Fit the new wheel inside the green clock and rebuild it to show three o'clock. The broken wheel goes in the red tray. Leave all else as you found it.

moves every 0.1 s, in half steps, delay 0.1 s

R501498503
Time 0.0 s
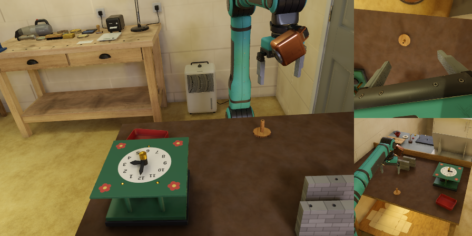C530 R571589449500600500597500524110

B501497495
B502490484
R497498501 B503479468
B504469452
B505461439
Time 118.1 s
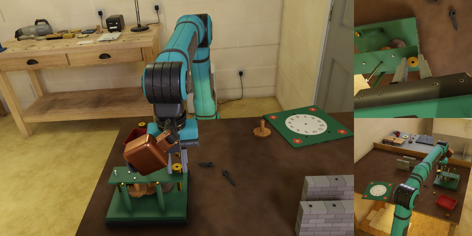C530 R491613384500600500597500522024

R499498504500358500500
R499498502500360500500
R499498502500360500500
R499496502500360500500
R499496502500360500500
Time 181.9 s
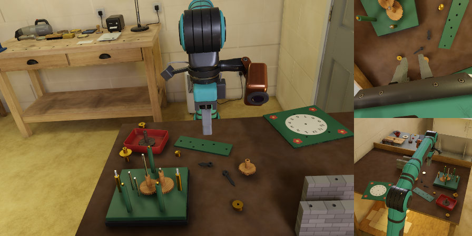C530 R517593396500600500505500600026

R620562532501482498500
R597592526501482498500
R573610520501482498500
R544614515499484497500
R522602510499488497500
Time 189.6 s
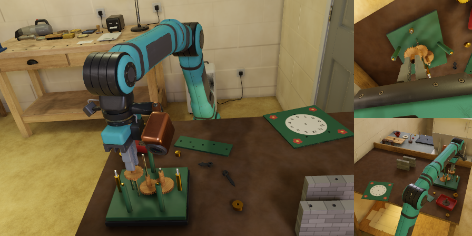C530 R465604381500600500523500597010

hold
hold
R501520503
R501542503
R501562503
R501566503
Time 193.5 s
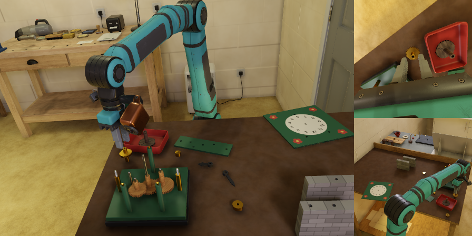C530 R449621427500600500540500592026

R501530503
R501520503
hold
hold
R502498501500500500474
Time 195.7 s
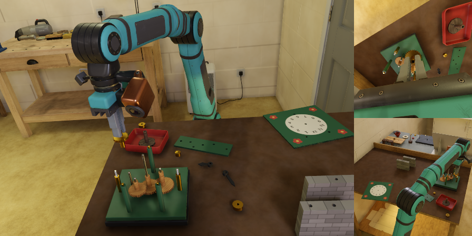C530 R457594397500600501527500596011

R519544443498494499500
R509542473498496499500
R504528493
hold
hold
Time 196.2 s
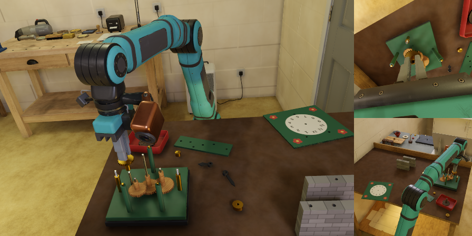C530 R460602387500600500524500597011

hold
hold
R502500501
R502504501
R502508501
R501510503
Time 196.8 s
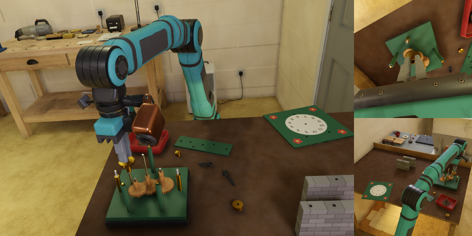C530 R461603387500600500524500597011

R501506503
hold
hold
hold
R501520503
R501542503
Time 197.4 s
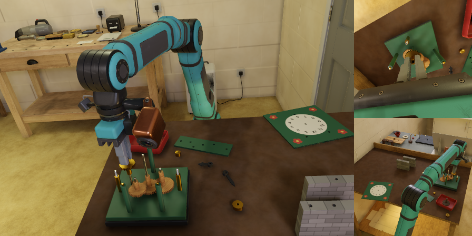C530 R461605387500600500524500597011

R501562503
R502566501
R502554501
R502540501
hold
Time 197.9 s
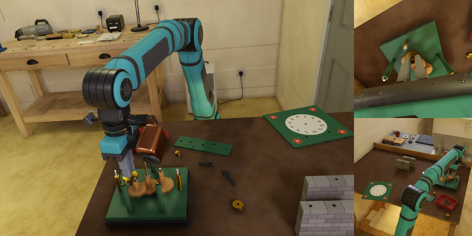C530 R460616387500600500524500597011

R501508503500498500513
hold
hold
hold
hold
hold
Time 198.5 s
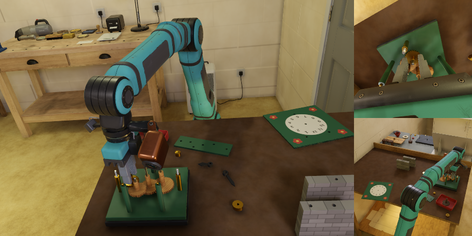C530 R460618387500600500523500597024

R502468501500502500540
R503434503500502500540
R511398512500504500537
R523382525500504500500
R547390549499506502500
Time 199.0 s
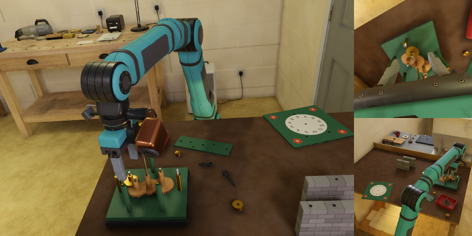C530 R462605388500600500525500597074

R569410572499508502500
R586442590500508500500
R595468599500508500500
R599488603500506500500
R600496605500506500500
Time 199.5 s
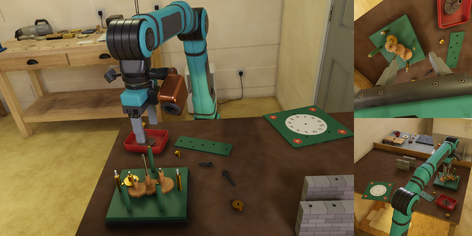C530 R480594407499600500530500595074

R600504605500506500500
R598512604501506498500
R597530600501506498500
R592546596501508498500
R581572586500508500500
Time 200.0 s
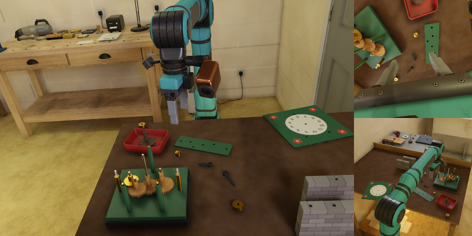C530 R498598426500600500534500594074

R570592574500508500500
R552612558500508500500
R539622542501508498500
R523618527
R513600517499506497500
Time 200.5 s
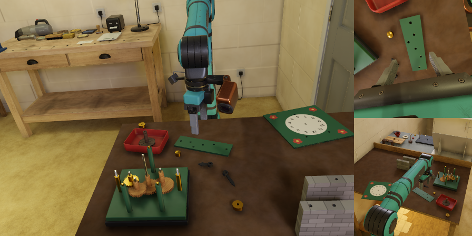C530 R509620437500600501539500592074

R506566508
hold
R501508503500500500500
hold
hold
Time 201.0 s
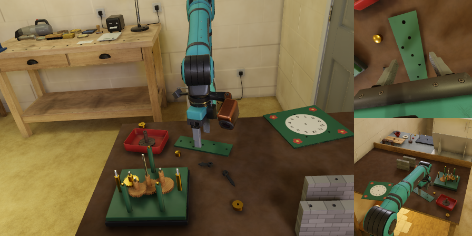C530 R510629438500600500541500591074

hold
hold
R499498502
R497498501
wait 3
R499516502
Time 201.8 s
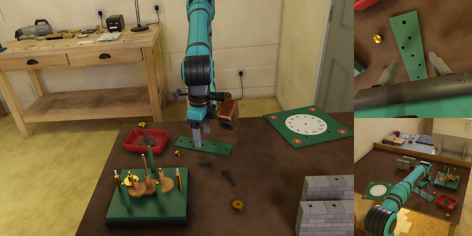C530 R510629438500600500541500591074

R500532500
R500540500
R500534500
R499520502
hold
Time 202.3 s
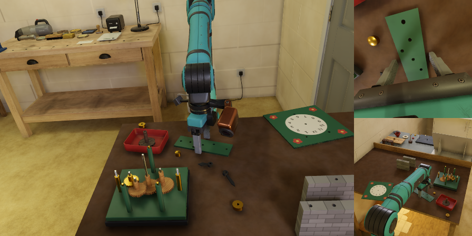C530 R510636438500600500541500591074

hold
R499498502500500500460
R499498502500500500460
R499498502500500500460
R501498503500500500460
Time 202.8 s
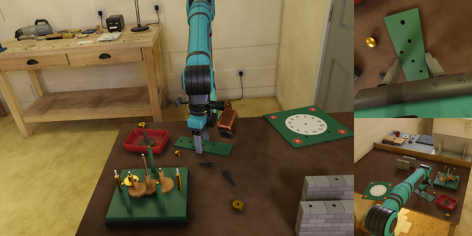C530 R510636438500600500541500591057

R501498503500500500490
R501498503500500500490
R499498502500500500490
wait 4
R500468500500498500500
R498436499500496500500
R496398494500492500500
R489376488498488499500
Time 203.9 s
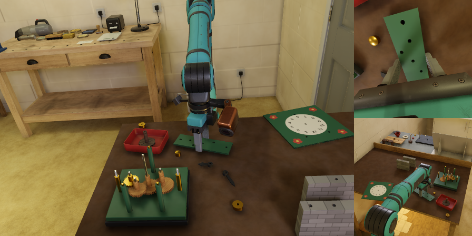C530 R509628437500600500539500592057

R483368475500486500500
R474370464500484500500
R462378449500484500500
R451390437500484500500
R440406421500484500500
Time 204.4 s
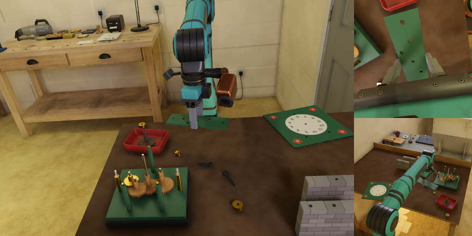C530 R505605431500600500529500596057

R433422410499484502500
R426442399499484502500
R421458396499484502500
R419474390500486500500
R417484390500486500500
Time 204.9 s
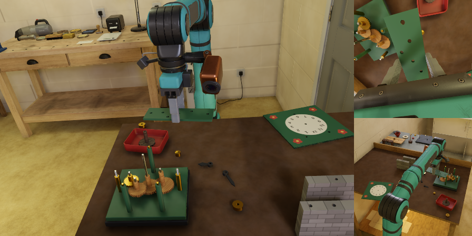C530 R491591411500600500518500598057

R417494388500488500500
R418502392499488502500
R430520407499488502500
R446536429499488502500
R468544458
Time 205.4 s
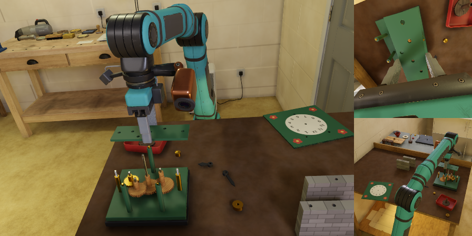C530 R474591389500600500510500600057

R485542480500494500500
R496528494
hold
R501502503
hold
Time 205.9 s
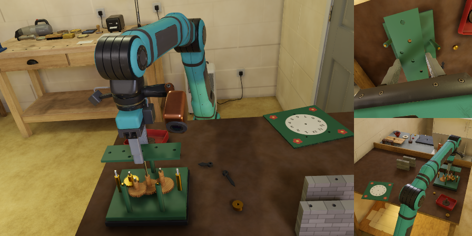C530 R471598385500600500506500600057

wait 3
R501502503
R501506503
R501508503
R502508501
hold
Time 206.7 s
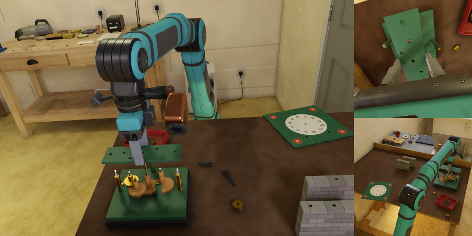C530 R471600385500600500506500600057

R501502503
hold
R501498503
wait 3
R501518503
R501536503
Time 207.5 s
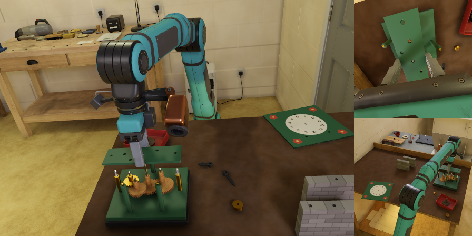C530 R471600385500600500506500600057

R501552503
R499550502
R501536503
hold
hold
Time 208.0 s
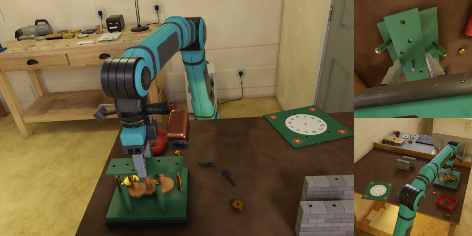C530 R471610385500600500506500600057

hold
hold
R499500502
R499504502
R499508502
R502510501
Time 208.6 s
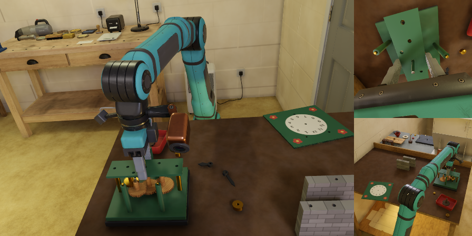C530 R471611385500600500506500600057

R502510501
R502510501
R501510503
R501510503
R501510503
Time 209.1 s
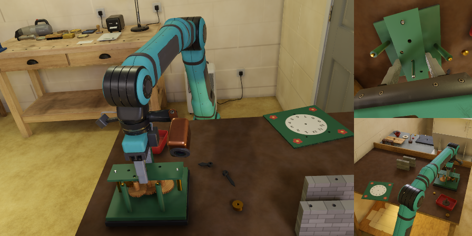C530 R471614385500600500506500600057

R501510503
R501508503
hold
hold
hold
R499498502500500500517
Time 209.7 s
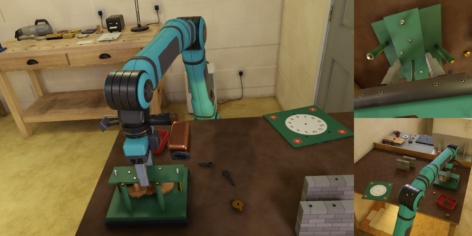C530 R472616385500600500506500600057

hold
hold
hold
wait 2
R502470501
R502438501497500501466
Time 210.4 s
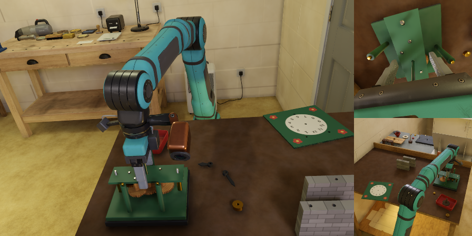C530 R471615385500600500506500600074

R502402501
R504384501500496500500
R520390498500488500500
R540412492500480500500
R577444486500472500500
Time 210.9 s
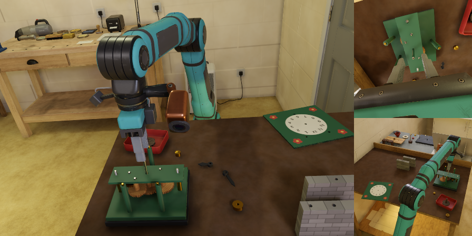C530 R474595385500600499501501600040

R604470478500470500500
R623490474500468500500
R630500472500466500500
R630512472500464500500
R628524471500462500500
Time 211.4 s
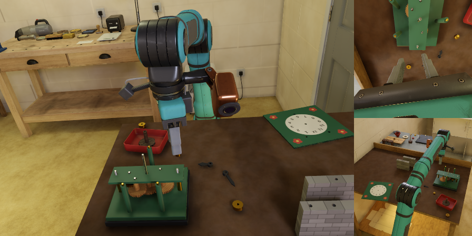C530 R497592379500600499478500597040

R623544472501460498500
R614562475501458498500
R597582480501456498500
R582598483500456500500
R561610489500458500500
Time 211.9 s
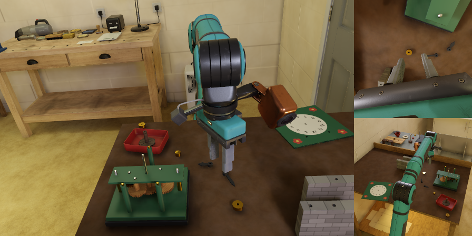C530 R521608373499600500447500585040

R543618491498462499500
R525612496499468497500
R513594500501474498500
R504560501501484498500
hold
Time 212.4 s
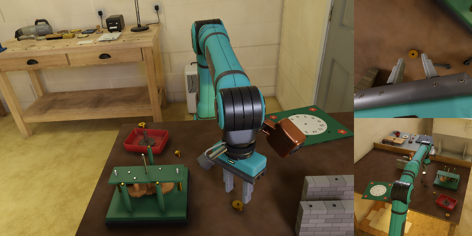C530 R526627372500600500432500573040

hold
R499498504
hold
hold
R499514502
R499532502500498500500
